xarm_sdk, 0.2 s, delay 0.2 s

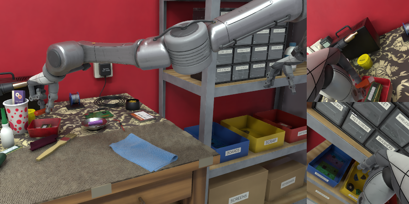R 337 18 841, 0 0 -100, 100 0 0, 104, tips 9 -10 133, 25 112 135, 7 113 135, -11 113 131. L 506 891 840, 16 8 -98, -87 -46 -18, 3, tips 16 -37 134, 17 -65 135, 7 -49 67, -11 -46 60. Camera -456 985 1148, 85 -43 -30, -45 -89 0
right.set_servo_cartesian([336.8, 17.5, 840.8, -179.9, 0.1, 90.0])
right.set_gripper_position(850)
right.move_thumb(8.8, -9.9, 133.1)
right.move_index(24.9, 112.2, 134.9)
right.move_middle(6.5, 112.7, 135.3)
right.move_ring(-11.4, 113.1, 131.4)
left.set_servo_cartesian([505.7, 891.4, 840.4, -169.8, 0.1, -62.1])
left.set_gripper_position(28)
left.move_thumb(16.3, -37.0, 133.8)
left.move_index(16.9, -64.6, 134.7)
left.move_middle(6.8, -48.5, 67.4)
left.move_ring(-10.7, -46.3, 60.0)

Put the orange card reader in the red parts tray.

right.set_servo_cartesian([336.6, 17.5, 840.8, -179.9, 0.1, 90.0])
left.set_servo_cartesian([509.5, 893.1, 831.4, -169.8, 0.1, -62.1])
left.set_gripper_position(0)
left.move_thumb(14.3, -46.0, 130.8)
left.move_index(17.9, -55.9, 131.9)
left.move_middle(6.7, -47.8, 68.2)
left.move_ring(-10.7, -45.5, 60.6)
